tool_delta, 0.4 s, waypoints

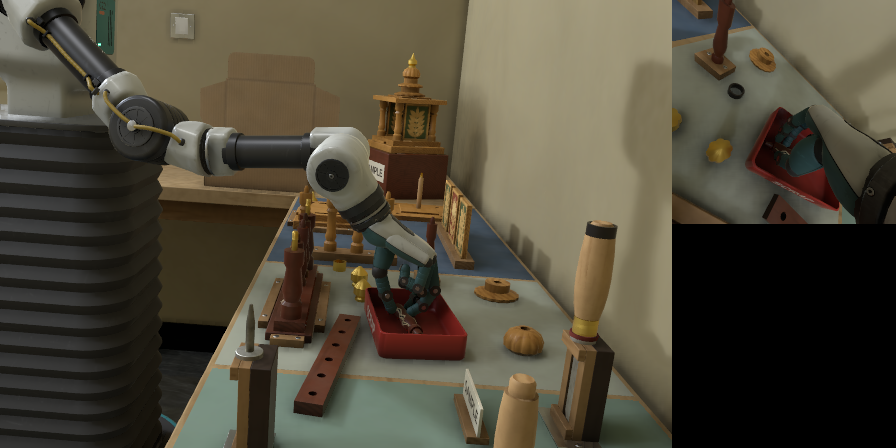R 113 314 848, 0 100 0, 100 0 8, 12, tips 14 33 123, 24 60 125, 6 61 125, -10 42 59, -22 41 53. Base. Camera 1117, 2 23 97, 100 -7 0

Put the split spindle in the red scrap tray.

R501500504500500500504t501498500i500503500m500502500r500500500l501500499 B500500500
